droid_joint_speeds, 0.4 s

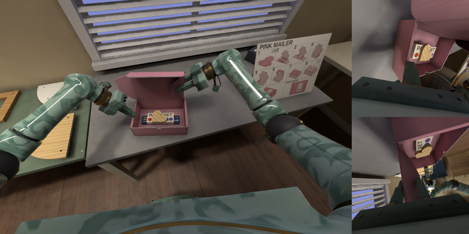R joints 53 22 -32 77 116 -91 148, 572 -68 170, 5 84 -53, -100 7 2, 30. L joints 52 39 -48 91 113 -93 59, 500 147 94, -4 -58 -81, -7 -81 58, 0. Torso joints 301. Base. Head -6 56. Camera 151 -8 564, 56 -6 -83, -11 -99 0

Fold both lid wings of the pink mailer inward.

[0.01, -0.03, -0.01, -0.02, 0.01, 0.00, -0.02, 0.73, 0.00, 0.00, 0.00, 0.00, 0.00, 0.00, 0.00, 1.00, 0.000, 0.000, 0.000, 0.000, 0.00, 0.00]
